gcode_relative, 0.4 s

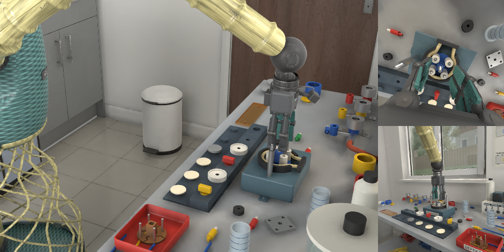R 902 -302 128, 1 1 -100, -38 -92 -1, 51. Camera 680 -1482 747, -1 90 -45, 100 2 1

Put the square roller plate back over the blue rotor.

G91 G1 X-5.5 Y-50.7 Z52.8 A0.0 B0.3 C10.5 S51.0
